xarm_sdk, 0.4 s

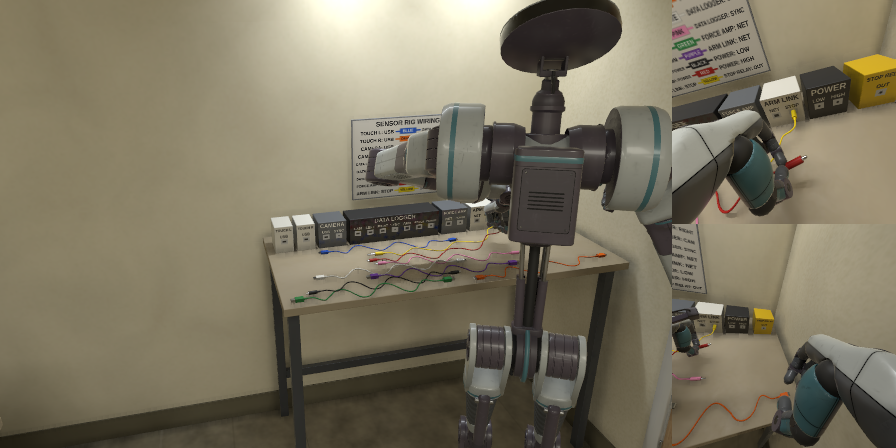R 533 -265 215, 2 26 -97, 100 -7 0, 11, tips 24 36 133, 26 80 135, 8 54 93. L 667 48 55, 16 -22 -96, -74 -68 3, 0, tips 24 -47 134, 28 -66 136, 9 -54 81. Base. Camera -1293 136 817, 90 26 -36, 27 -96 -2
right.set_servo_cartesian([533.1, -264.9, 215.4, -179.9, -14.9, 85.9])
right.set_gripper_position(76)
right.move_thumb(24.3, 36.1, 133.1)
right.move_index(26.5, 80.1, 135.2)
right.move_middle(8.4, 54.3, 92.9)
left.set_servo_cartesian([666.8, 48.4, 55.3, 178.3, -15.5, -47.0])
left.set_gripper_position(0)
left.move_thumb(24.0, -46.7, 133.5)
left.move_index(27.6, -65.7, 135.7)
left.move_middle(9.0, -54.3, 81.2)
base.move(0.0, 0.0, 0.0)

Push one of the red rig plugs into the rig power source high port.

right.set_servo_cartesian([533.0, -264.8, 216.1, -180.0, -15.0, 85.9])
right.set_gripper_position(77)
right.move_thumb(24.3, 36.0, 133.2)
right.move_middle(8.4, 54.0, 93.3)
left.set_servo_cartesian([697.5, 25.8, 76.0, 176.4, -15.3, -29.2])
left.move_thumb(25.5, -57.3, 128.5)
left.move_index(29.6, -56.7, 130.7)
left.move_middle(9.0, -55.3, 78.8)
base.move(0.0, -0.1, 0.0)
